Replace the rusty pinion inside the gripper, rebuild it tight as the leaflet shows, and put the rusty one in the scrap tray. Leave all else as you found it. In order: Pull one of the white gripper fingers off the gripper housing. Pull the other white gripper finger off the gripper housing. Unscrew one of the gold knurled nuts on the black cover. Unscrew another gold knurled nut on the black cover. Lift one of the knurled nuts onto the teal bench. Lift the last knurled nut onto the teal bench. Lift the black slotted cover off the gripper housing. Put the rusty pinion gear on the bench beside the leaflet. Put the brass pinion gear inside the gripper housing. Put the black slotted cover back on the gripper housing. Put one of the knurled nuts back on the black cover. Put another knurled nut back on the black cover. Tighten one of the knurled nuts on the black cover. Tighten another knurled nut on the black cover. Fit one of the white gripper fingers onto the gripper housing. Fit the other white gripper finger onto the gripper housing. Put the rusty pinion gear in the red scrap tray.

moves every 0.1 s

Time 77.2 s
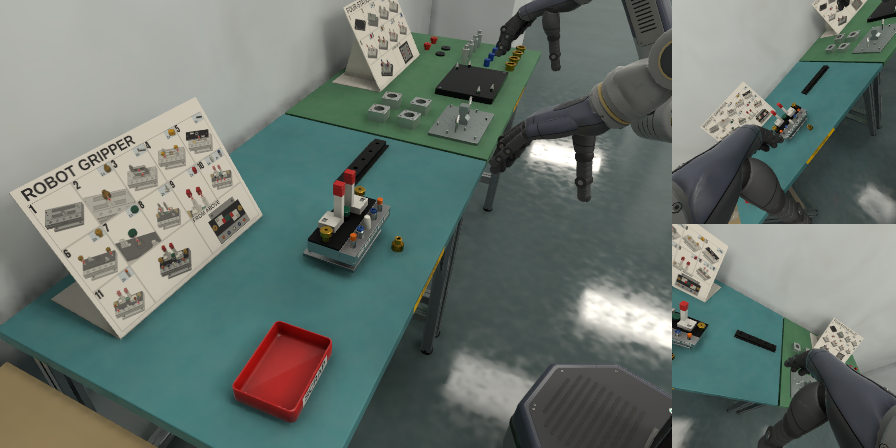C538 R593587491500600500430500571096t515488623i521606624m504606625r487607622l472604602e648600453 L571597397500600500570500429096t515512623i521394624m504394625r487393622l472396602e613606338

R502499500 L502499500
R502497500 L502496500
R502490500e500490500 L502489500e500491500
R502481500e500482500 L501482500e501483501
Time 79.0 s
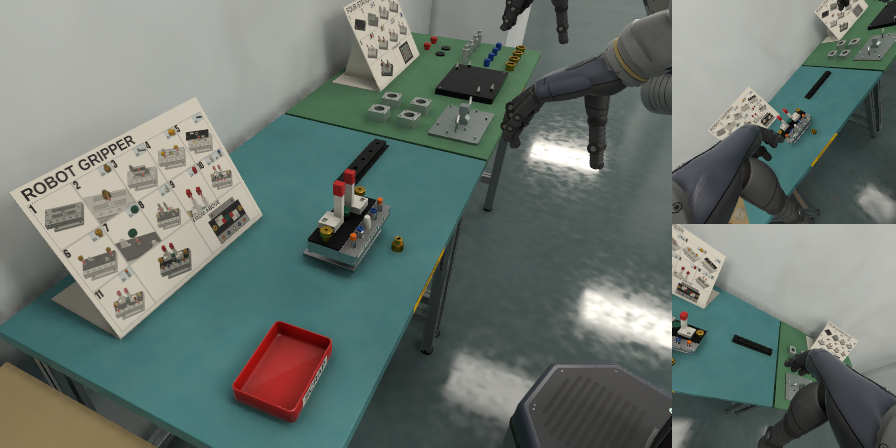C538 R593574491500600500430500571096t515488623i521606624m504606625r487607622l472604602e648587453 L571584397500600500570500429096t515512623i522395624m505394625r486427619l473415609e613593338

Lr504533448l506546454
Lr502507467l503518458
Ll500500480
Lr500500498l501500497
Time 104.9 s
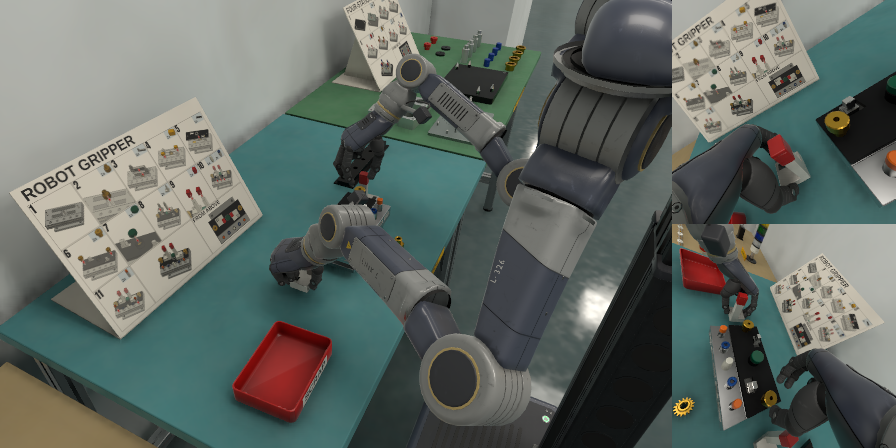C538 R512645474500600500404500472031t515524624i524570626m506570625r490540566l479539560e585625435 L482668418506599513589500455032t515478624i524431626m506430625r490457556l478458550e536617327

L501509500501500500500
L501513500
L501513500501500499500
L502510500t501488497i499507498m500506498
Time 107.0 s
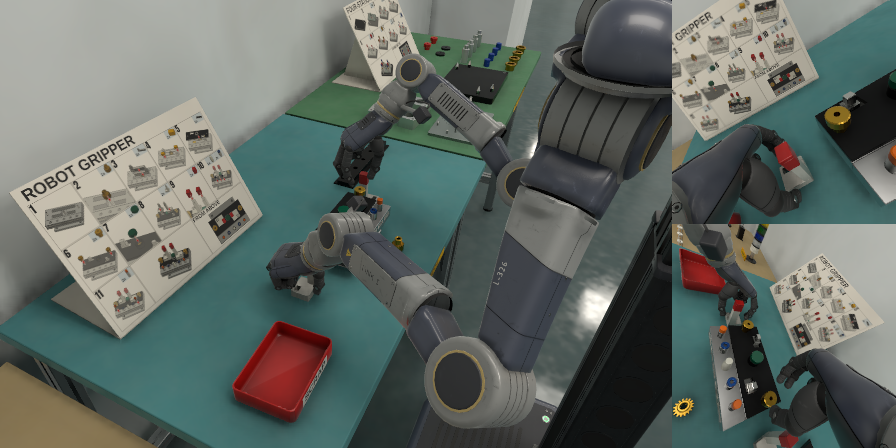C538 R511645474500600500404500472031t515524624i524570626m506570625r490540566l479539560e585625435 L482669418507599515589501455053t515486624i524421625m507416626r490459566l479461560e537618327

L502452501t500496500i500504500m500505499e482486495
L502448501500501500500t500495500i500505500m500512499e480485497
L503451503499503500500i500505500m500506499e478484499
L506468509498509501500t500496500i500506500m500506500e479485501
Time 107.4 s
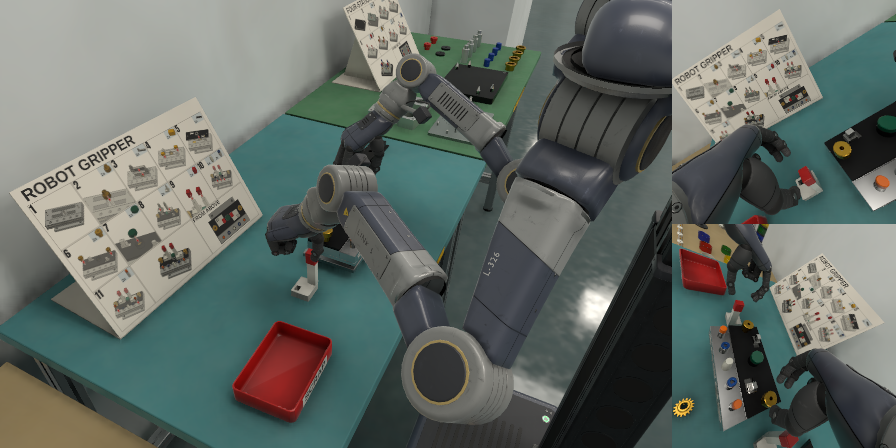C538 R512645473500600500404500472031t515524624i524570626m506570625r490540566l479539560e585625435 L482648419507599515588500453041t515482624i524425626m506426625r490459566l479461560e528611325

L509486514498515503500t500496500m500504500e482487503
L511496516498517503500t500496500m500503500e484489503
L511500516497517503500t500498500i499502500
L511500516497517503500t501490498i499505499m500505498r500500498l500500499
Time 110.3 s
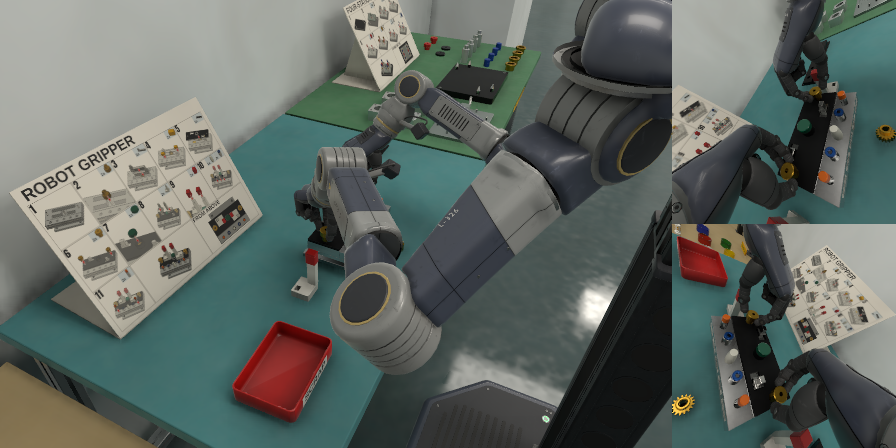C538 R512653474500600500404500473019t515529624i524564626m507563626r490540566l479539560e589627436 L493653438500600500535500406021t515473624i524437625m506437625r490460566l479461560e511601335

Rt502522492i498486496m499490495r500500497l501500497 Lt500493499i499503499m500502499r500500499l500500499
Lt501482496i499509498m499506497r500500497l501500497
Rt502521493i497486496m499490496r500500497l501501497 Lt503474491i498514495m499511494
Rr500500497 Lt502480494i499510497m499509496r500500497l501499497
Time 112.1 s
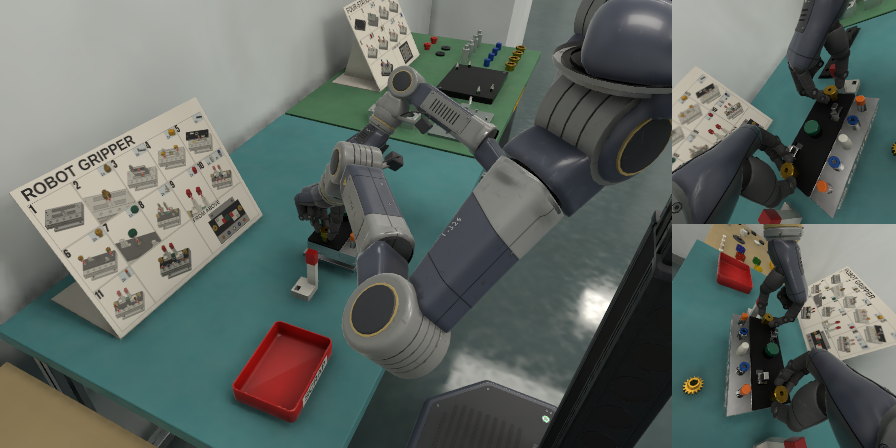C538 R512653474500600500416500445019t515530624i525564627m505563625r490540558l478541552e584626439 L494653438501600500560499420017t515470624i524438625m506438625r490458556l478458551e515607337

R502500501500455500500t501510498i498491498m501496499r500501507l501499506 L502499500500455501500t502482494m500509496
R502499500500457500500t501516495i498488496m500492497r500501503l501500502 L502499500500457501500t503481494i498511496m499510496e513524534
R502499501500466500500t501517495m500492496r500500497 L502499500500465500500t503480494i498512496
R502500501500472500500t501513496i498490497m500494497r500500497l501500498 L502499500500472500500t503481494
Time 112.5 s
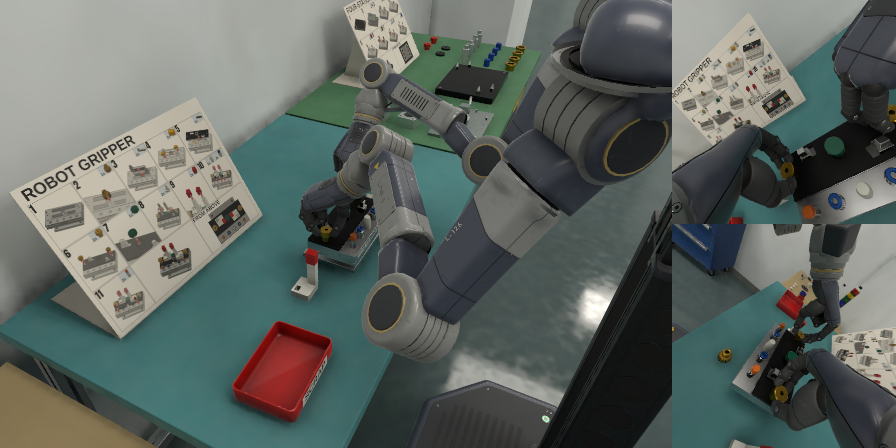C538 R512653474500600500460500408016t515531624i525563626m506563625r490540562l479540556e572621448 L494653438501600501594500467016t515470624i524438625m505438625r490457556l478458551e521618350

R501499501500474500500t501510497i498491497m500495498r500500497l500500498e488494521 L502499500499474501500t502487496i499508497m500506497
R500498502500479501500t501511497m500494498r500500497l500500498e500502533 L502499500499479501500m501506498
R501498501500485500500t501512497i498490497l500500498e510507539 L502499501500485500500t501487496
R502499500500488500500m500493497r500501497l500501498e509505534 L502499501500488500500t501486496
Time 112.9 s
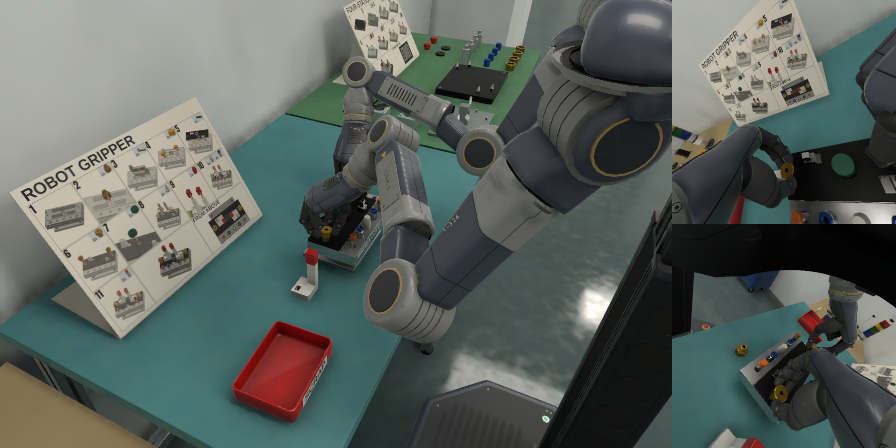C538 R512653474500600500489500401016t515532624i525563626m506563625r490540559l479540553e572622461 L494653438500600500600500496017t514470624i524438625m507438626r490457556l478458551e522620359

R502500500500489500500e505501528 L502499500499489500500t502485495i498509497m499508496
R502499500500489500500t501509497i498491497m500495498l500501498e503498526 L502499500500489500500t503482495i498510497m499509496
R502499500500490500500t501507498i499494498m500496499e501496523 L502499500500489500500t502486496i498508498m499507497
Rt500502500i500498500m500499500l500499500 L502499500500495500500t500495499i500503499m500502499
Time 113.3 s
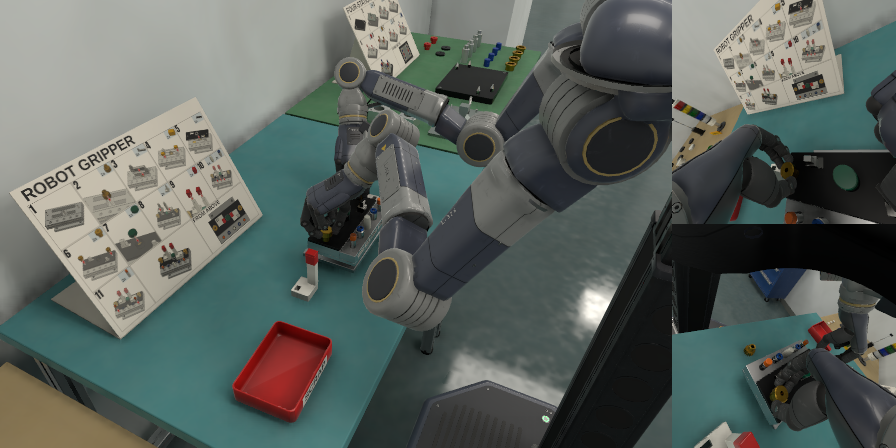C538 R512653474500600500504500400017t515531624i524563626m506563625r490541557l478541551e573622471 L494653438500600500599500511017t515469624i524438625m506437625r490457556l478458551e522620364

R502500501499505500500t500499500i500501500m500501500r500500501l500499501 L502499500500505500500t500501500i500499500m501499501
R502500500500522500500t500498500i500502500m500502500l500500501 L502499500500522500500t500502500i500498500m501498500e497498479
R502500499500538500500t500497500i500503500m500503500 L501500500500538500500t500504500i500497500m501497500
R502500499500547500500t500496500i500503500 L501500500500547500500e496489455
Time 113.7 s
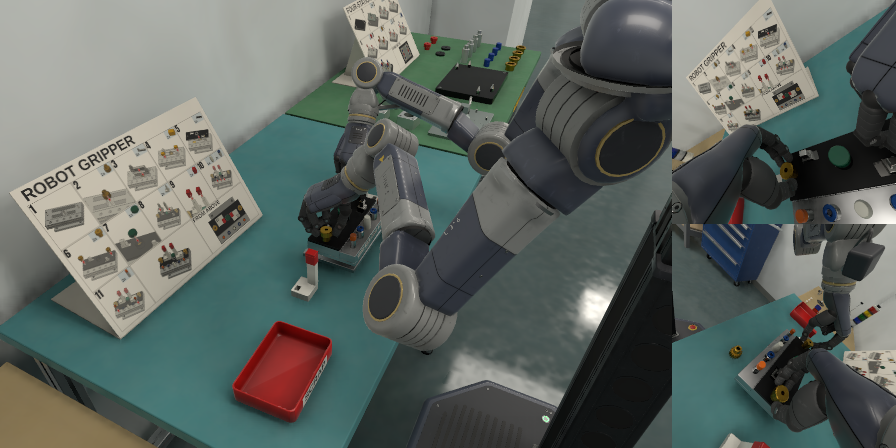C538 R512653474500600500465500407023t515529624i525566626m506567626r490541558l478541552e579626469 L494653438500600500596500471023t515473624i524435625m507434626r490457556l478458551e522619355

R501499499500551500500m500502499 L501499499500551500500m500498500
R501499499500553501500 L501499499500553500500t499500500m500499500e483471458
R501500500500552501500i499502500m500500499r500499502l500500501 L501500499500553500500t500499500m500499500r500500501
R501500500500548500500i499501499m500499500r500498503 L500499499501548499500r500502502l500501501
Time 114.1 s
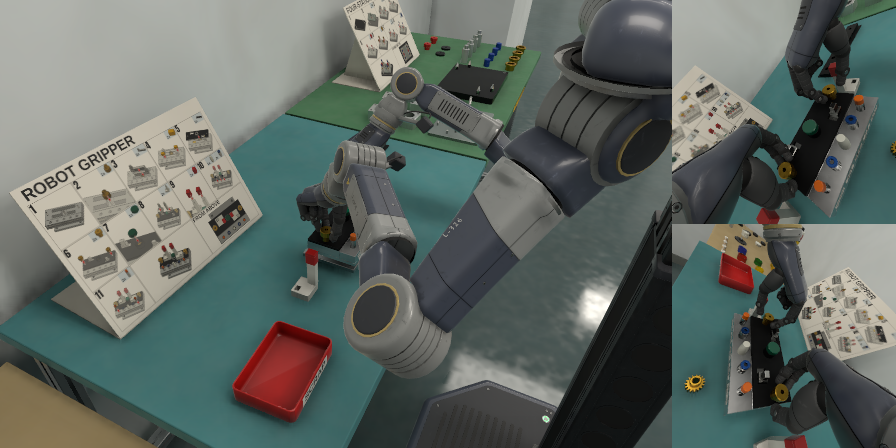C538 R512653474500600500409500459027t515526624i524569626m506568625r491540559l478541553e596633460 L494653437500600499547499412025t514473624i524434625m507432626r490458556l478458551e515607338

R500499499500543500500i499500499r500499506l501498503 L499499499501543499500i500499500r500502503
R500499499500540501500i500499499l501498504 L499499500501540500500r500501502l500501501
R501499499500539501500i500499500 L499498501501539500500r500500502l500500501
R501500499500539500500r500500502l500499502 L500498501500539499500t500501500r500500503l500500502
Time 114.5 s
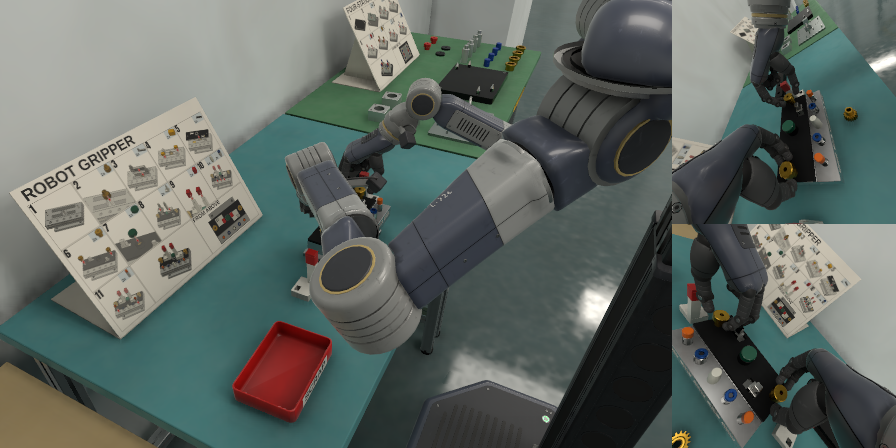C538 R512653474500600500402500519026t515526624i524568625m506567625r491540564l479539557e607635457 L493653437499600499488499401025t514473624i524433625m507433626r490459559l478459553e506594336

R501500499500543500500l500500502 L500499501500543499500m499500500r500500504l501501505
R501500499500547500500i500499500m501500500r499501502l500500502 L501499501501548500500t501500500i500501500m499502499r500500504
R500499500500547500500t500505500i500494500m501496500 L501499501501547500500t501496500i500505500m499506500r500500505l501501505e487494539
R500499500500542500500 L501499501500542500500m500505500
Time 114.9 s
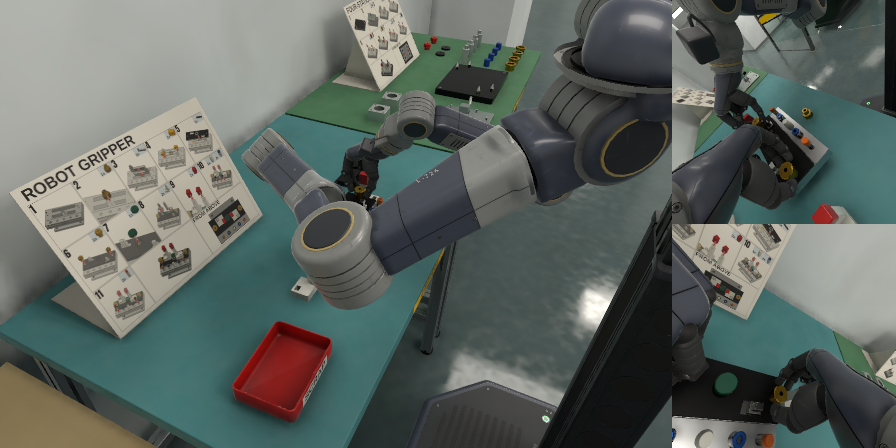C538 R512653474499600500436500577022t514528624i524565626m507565625r490540566l479539559e603634456 L493653438500600500428500431021t515472624i524435626m506436626r490460565l479461558e500592350

R501500500500528500500m500495500 L501499501500527500500t500496500m500501500
R502500500500509499500t501506498i499497499m499498499r500500499 L501499500500509500500t500494499i499503499m500503499
R502499500500488499500t503518494i498492497m499494497r500500497l500501498 L501499499500488500500t501483494i498508497m500508496r500500497l500500498e502501489
R502500500500468500500t504528489i498487495m499489495l501500497 L502499499500468501500t502473489i497514495m500513494
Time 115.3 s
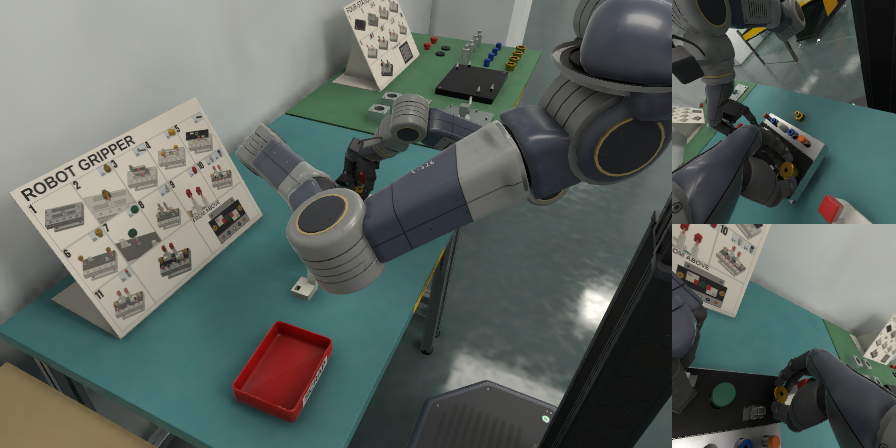C538 R512653473500600500437500578017t515531624i523563625m506562624r490540565l478539558e600633455 L493653438500600500427500432017t515469624i524437625m506437625r490459565l479461558e499591354

R502499500500457500500t503528488i498485494m500489494r500500497l501501497 L502499500500457501500t503472488i498515494m499514493l501500497e511506462
R502499501500454500500t503529489i498484494m500488495r500500497l501501498 L502499500500454500500t504472489i498516495m499515494r500500497
R501499501500455501500t503527489i497483494r500500497l501501498 L502499500500454500500l501499498
R501499501500457501500r500500497l500500498 L502499500500457500500m500515494r500500497l500500498e517514478
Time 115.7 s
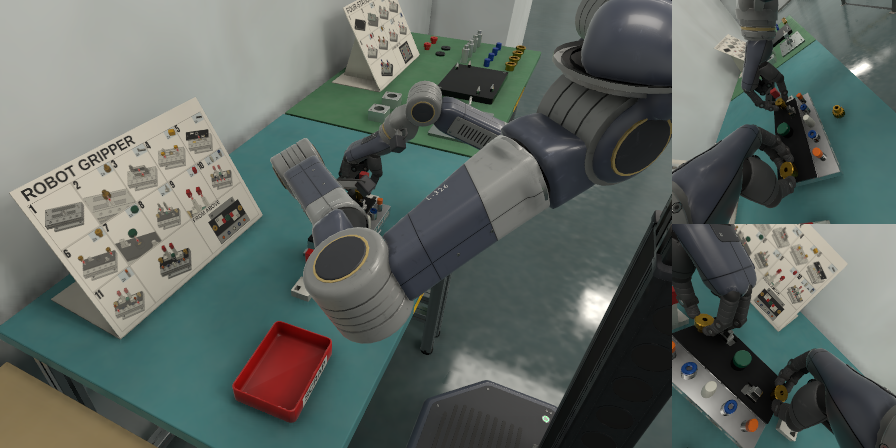C538 R512653474500600500402500522016t515532624i524563625m506562624r490540561l479540555e607635457 L493653437500600499486499401015t514468624i525438625m506438625r491459561l479460555e504593339

R501499501500458500500t502526489i497484494r500500497l500500498e490499507 L503499500500459500500t504475490i497513495m500513494r499500497l500500498e525531487
R501499501500458500500t502525490m499489495l500500498 L502499500500458500500t503481494i497509497m500510496l500500498e527536495
R501499501499456501500t502524491i498485495r500501497l500501498 L502499500500457501500t503486496i498507498m500508497r500499497l500499498
R501499501499454501500m500490496l500501498 L502499500500454501500t503488497i499507498m500507498l500499498
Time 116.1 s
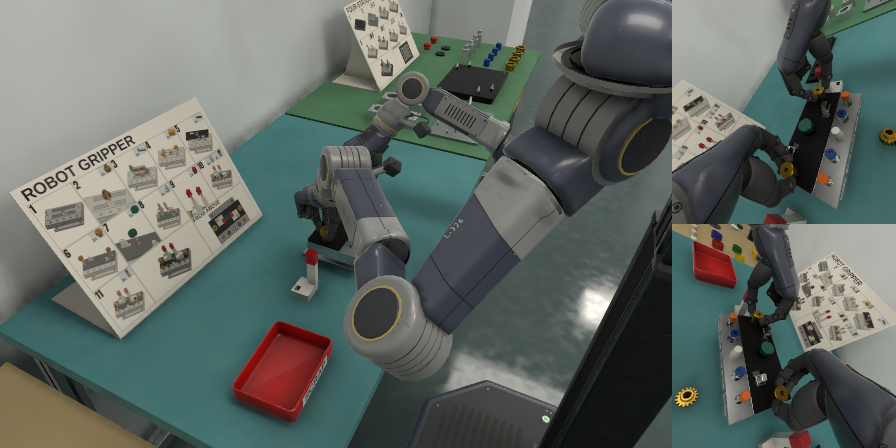C538 R512653474500600500409500458015t515532624i524563625m505562624r490541558l478541552e601634461 L494653437500600500548500412017t515469624i524437626m506437626r490459558l479460553e515606336

R501499501500451500500t502523491 L502499501500450501500t503490497i499506498m500506498r500499498
R501499500500448500500t502522492i497486495r500501499l500501499 L502499501500447501500t502490497l500499499e520532538
R501499500500447500500 L502499501500447500500t502490497r499499499l500499499
R501499501500449500500t502521493i497487496m499491496r500501499 L502499501500449500500t502487496i499507498m499507497e505513548
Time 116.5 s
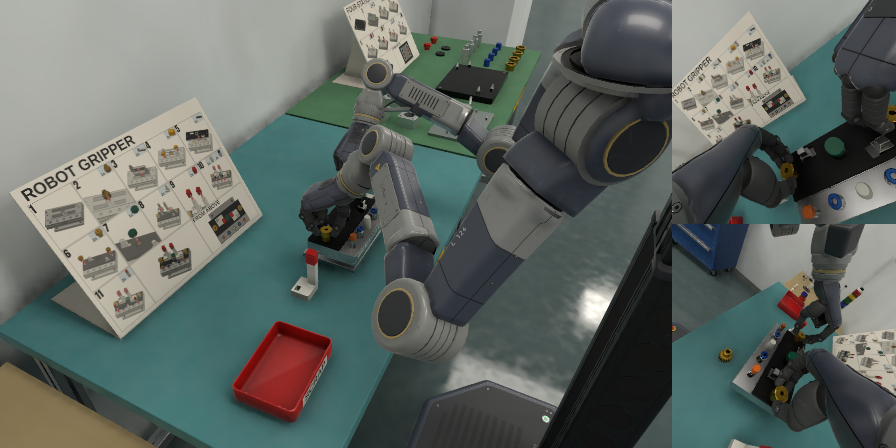C538 R512653474500600501466500406016t514532624i524563625m506563624r490542557l478542551e584628469 L494653438501600501596499471017t514470624i524438625m506437626r490458557l478458551e524620351

R502499501500455500500t502521493i498488496r500501499 L502499500499454501500t503480494i498509497m499510496r500498499
R502499501499467500500t501513496i499492498m500495498 L502499500499466501500t502488496i499506498m500506497r500499500
Rt500502500i500498500m501499500r500500501 Lt500498500i500501500m501501500r500501500
R502499500500507500500t501498500i500501500m501501500r500499501 L502499500499506500500t500502500i500499500m501498500
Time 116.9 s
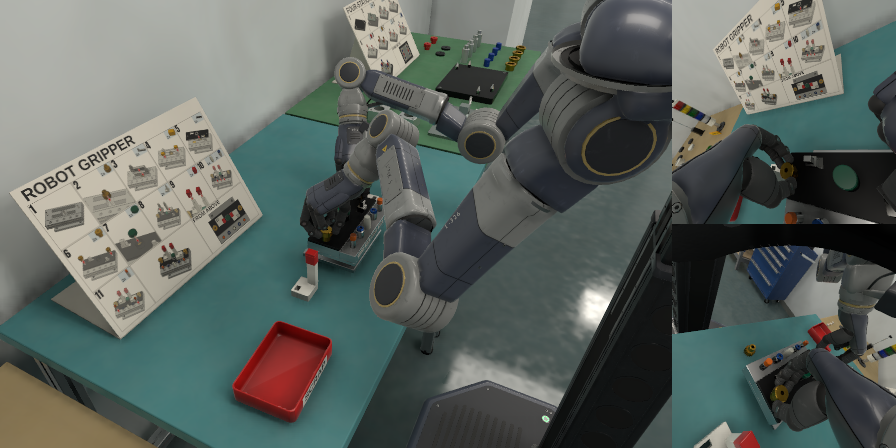C538 R512653474500600499502499400018t514531624i524564626m506564625r490542557l478542551e575622475 L494653438500600500600500509019t514471624i524437626m506437626r490458556l478458551e525622364

R502499499501527500500t501497500i500502500m500501500 L502499500500527500500t500503500i500497500m500497500e499498476
R502500499501542500500t501497499i500503499m500502499 L502499500500541500500t500503500i500497500m500496500
R501500500500550500500t500498500 L501499499500549500500m500498500e497490455
R501500500500552500500 L501499499500552500500t500501500
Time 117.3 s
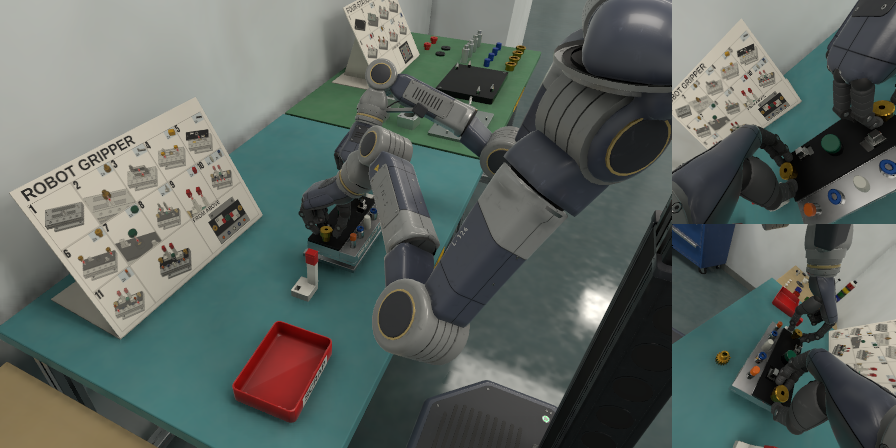C538 R512653474501600500442500419024t514528624i524567625m506567624r490541557l478542551e586629468 L494653438500600499585499447025t514474624i524434626m506433626r490459556l478458551e524620350

R501500500500553500500 L501500499500552500500i500498500m500499500r500500502l500501501e481471460
R501499500500551501500 L501500499501551500500l500502504
R501499500500547501500 L500500499501547500500
R501499499501544500500m500499500 L499499499500544499500r500500502
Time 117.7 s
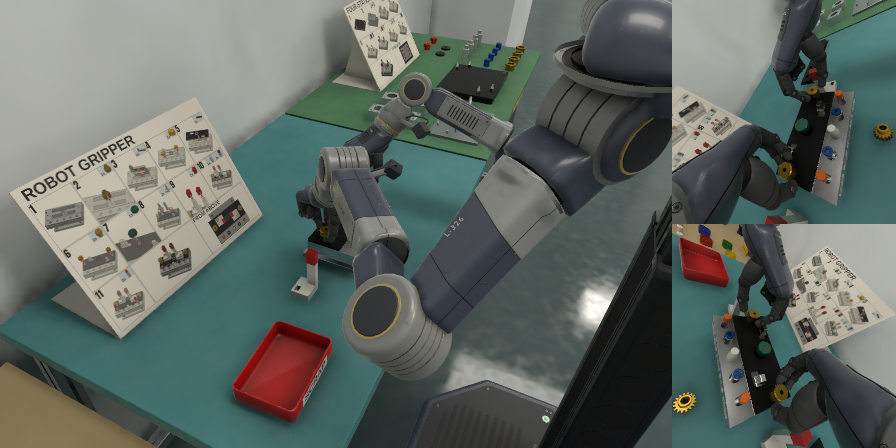C538 R512653474500600500402500480024t514527624i524567625m506567624r490541557l478542551e602634460 L494653437500600499527499404026t514473624i524432626m506432626r490459559l478460554e515606336

R501500499501542500500 L499499500500542499500l501500502
R501500499500542501500t500499500r500500501l500499501 L499498501501542499500r500500502
R501500499500543500500t501499500r500500503 L500499501501544500500r500500502l501500502
R501499499500547500500m500501500r500500504l501497503 L501499501501547500500r500500502
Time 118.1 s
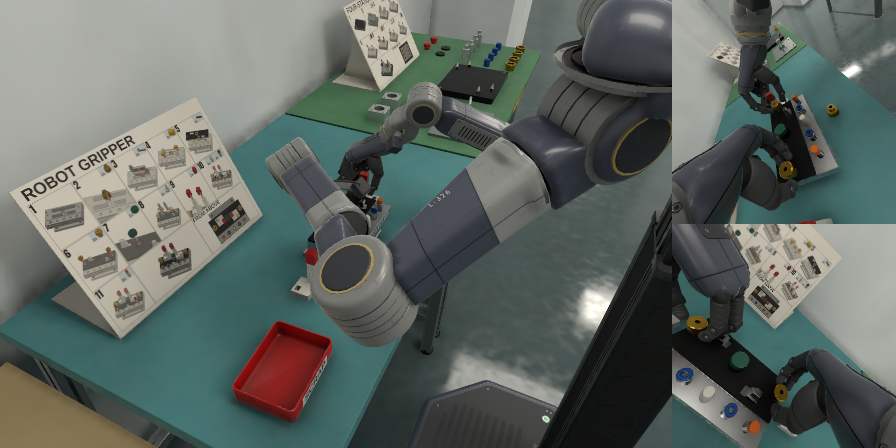C538 R512653474500600500410500544025t514527624i524567625m506566624r490541559l478541552e607634458 L494653437499600499462499407026t514474624i524432626m506432626r490459561l479460557e506596340

R500499500500548500500t501504500i499496500m500497501r500499508l501498508 L501499501500548499500t501496500i500506500m500506500r500501505l500501503
R500500500500544500500 L501498501500544499500
R500500500500535500500i500496500m500496500 L501498501501535500500e488489535
R501499500500519500500i500501500m500500499 L501499501500519500500m500502499
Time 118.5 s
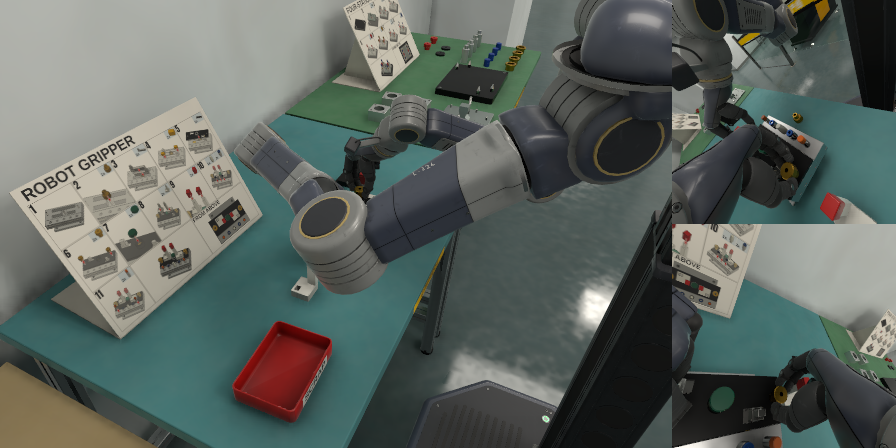C538 R512653474499600500449500586020t514528624i524564625m506563625r490540566l479539559e599633457 L493653438501600500417501444020t516472624i524437626m506437626r490460566l478461559e500592356

Rt502514496i499495498m500495497r500500498l500500499 L501499500500506501500t500486496i498507498m500506497r500500499l501499499
R502499499500501499500t503525491i498490496m499490495r500500497l501500497 Lt502475491i497512495m499511494r500500497l501499497
Rt504529488i498487496m499488495 Lt502471488i497515494m499513493
Rt503527489r500500497l501501497 Lm499513494r500500497l501500497
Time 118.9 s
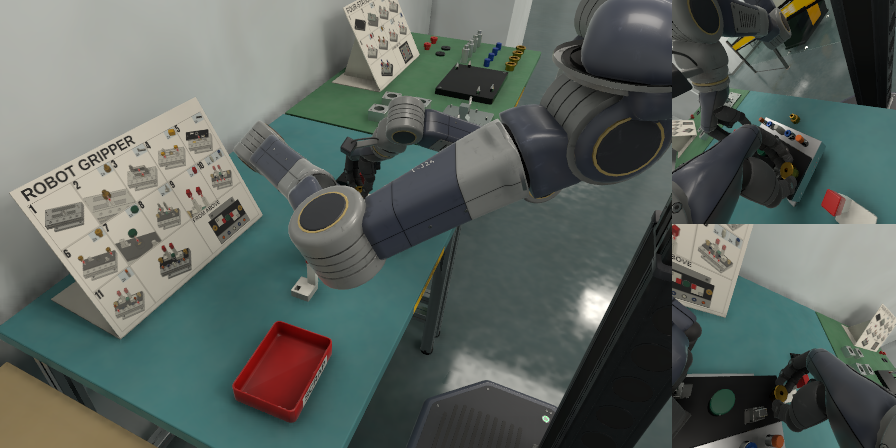C538 R512653473500600500451500587016t515532623i523564625m506562624r490540563l479539557e598633456 L493653438500600500416500446016t515469624i523438625m506438625r490460563l479460556e499592357

R501499501t503525491i498486496r500500497 L501499500500499500500t503473490r500500497
R501499501500497500500t503523491i498487496m500489496l500500498 L501499500500497500500t502475491i498514495m500512495l500500498
R501499501500490500500t503522492i499488496m500490496r500500497l500500498 L501499500500490500500t502476491r500500497l500500498
R501500501500475500500i499489497l500500498 L502499500500475500500t502478492i498512496m500511496l500500498
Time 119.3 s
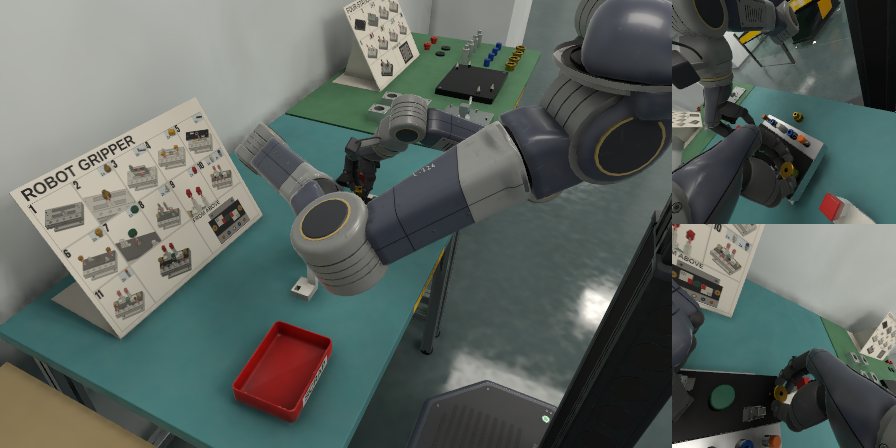C538 R512653473500600500441500581016t515531624i524563625m506561624r491540560l479540554e599633457 L493653438500600500423500436016t515469624i524438625m506438625r490460560l479460554e500593355

R501500500500461500500t501522492m500492497r500501497l500501498 L502499500499461500500t502480493i498511496m500510496r500499497l500499498e511509465
R502499500500454501500i498490497l500501498 L502499500500454500500t502482494i498510497m500509497l500499498
R502500500500453501500t501521493 L502500499500453500500t502484495i499509498
R501500500500455500500t501520493r499501499l500501499 L502500499500455500500t502485495m500508497r500499499l500499499e520516475
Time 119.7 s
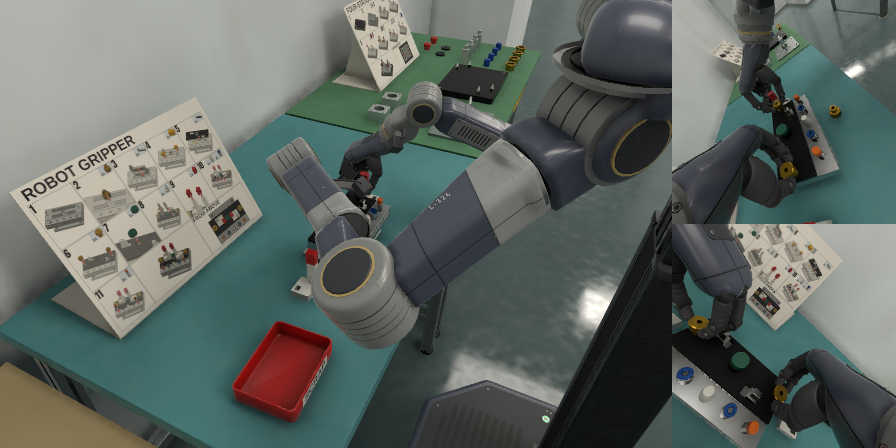C538 R512653474500600500403500526016t515532624i524563625m506562624r491541557l479541552e607635458 L493653437500600500481500402016t514469624i524438626m506437626r490459557l478459552e506597340

R501500500500456500500 L502500500500457500500
R502500500500457500500 L502500500500457500500t502487496i498508497r499499499l500499499e520522493
R502500500500456500500r500501499 L502500500500456500500i498507497m499507497r499499499
R502500500500455500500 L502500500499455501500t503486496m499508497
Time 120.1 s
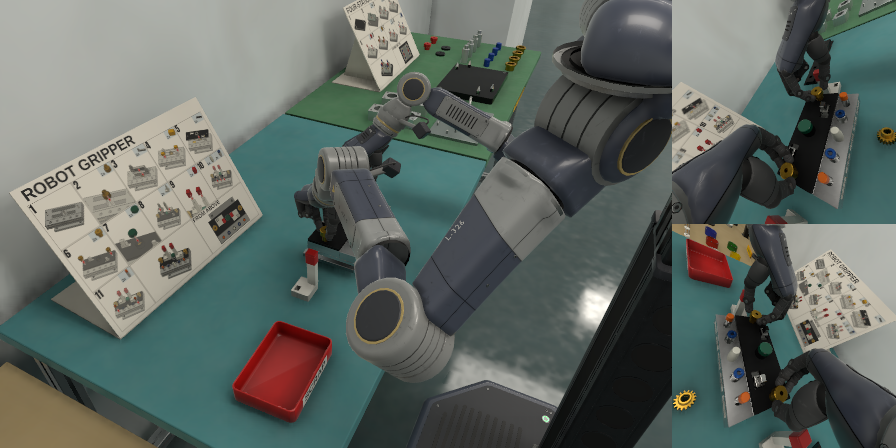C538 R512653474500600500408500461016t515532624i524563625m506562624r490542557l478542551e601634461 L494653438501600500545500411017t514470624i524438625m506437625r490458556l478458551e516607336

R502500500500452500500 L502499500499452501500t503483494i498509497m499509496
R502500500500448500500 L502499500499448500500t504479493i498511497m500511496r500499500
R501500500500447499500 L501499500499446500500e513523544
R501500501500449499500 L501499500499448501500t504478493
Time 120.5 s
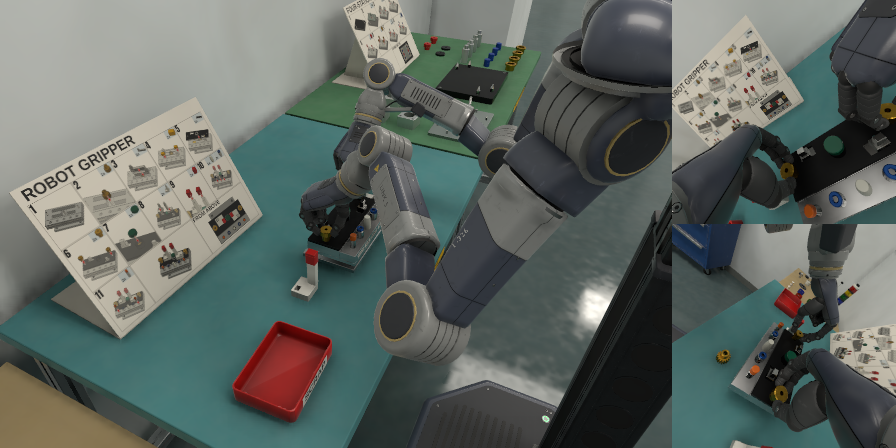C538 R512653474500600500462500408016t514531624i524563625m506562624r490542556l478542551e585628469 L494653438501600501595500468016t514470624i524439626m506438625r490457556l478458551e525620350

R502499500500454500500 L502500500499454501500e499506546
R502499500500464500500t501514496i499493498m500493498 L502500500499463500500t502485496i499507498m499507498
R502500501500482500500t501504499i500498499m500498499 L502499500499481500500t501496499i500502499m500502499
R502500501500502500500t500499500i500501500m500501500 L502499500499501500500t500501500i500499500m500499500
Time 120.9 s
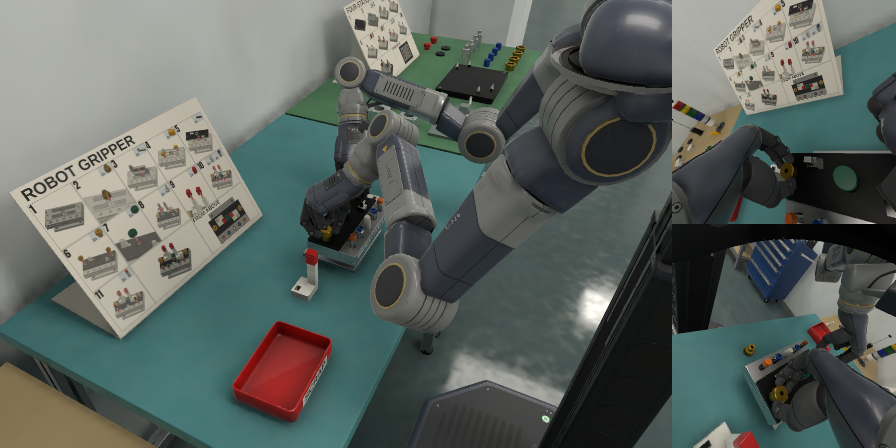C538 R511653474500600499503499400018t514531624i524564625m506563625r490542556l478542551e575622476 L493653438500600501600500509018t514471624i524438626m506437626r490457556l478458551e525622364

R502500500501523500500t500498500i500502500m500502500 L502500499499523500500t501502500i500497500m500498500e500499480
R502500500501539500500t500497500i500503500m500502500 L502500499499539500500t500503500i500496500m500497500
R502500500501549500500i500502500 L502500499499548500500m500497500e499492457
R501500499500552500500m500500499 L502500499500551500500
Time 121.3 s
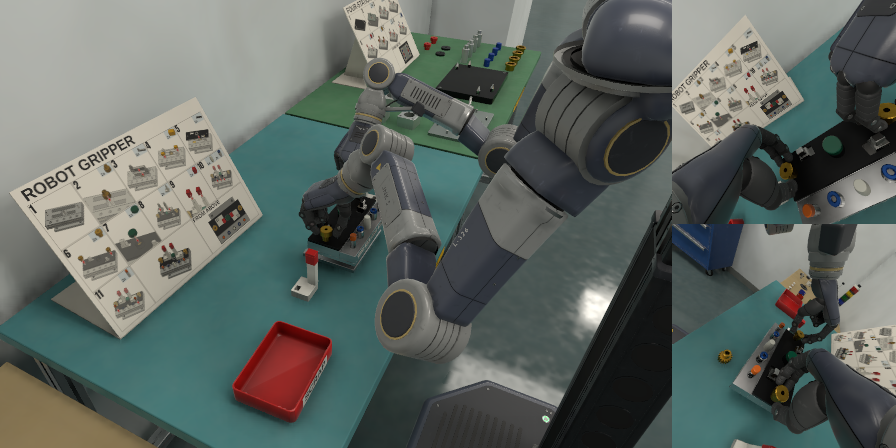C538 R512653474501600500445500416023t514528624i524567625m506566625r490542556l478542551e585628470 L494653438500600499587499451025t514474624i524434626m506434626r490457556l478458551e525621351

R501500500500553501500i500499500 L501500499500552500500t500500499e483474459
R501499500500552501500 L500500499500552500500i500499500m500499500
R501499500500549500500 L500500499500549499500i500498500r500501501l500500501
R501499499500545500500 L500499499500546499500t501500501i499499500r500502503l500501504
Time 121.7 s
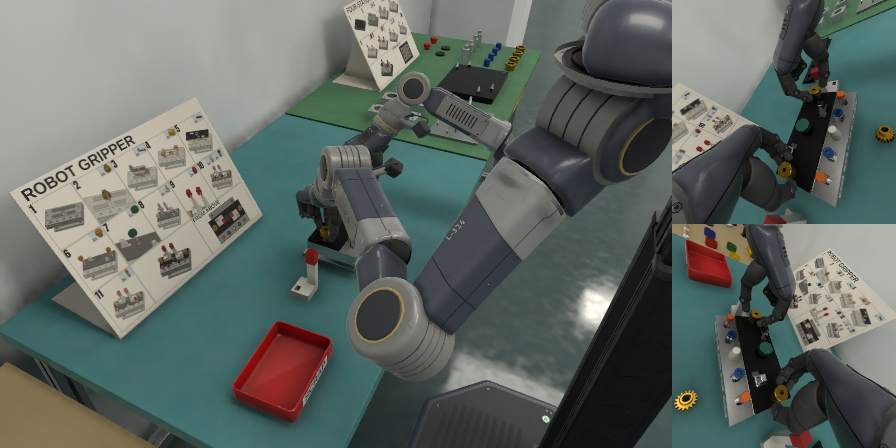C538 R512653474501600500403501478023t514528624i524567625m506566624r490542556l478542551e601634461 L494653437500600499529499404026t514473623i524433626m506432626r490458557l478458551e516607337

R501500499501543500500 L499499500501543500500m500500499r500501503l500501503
R501500500501543500500 L499499500501542499500
R501499500500544501500 L499499501500543499500r500500502l500500502
R501499500500546501500 L500498501500547500500l501502503
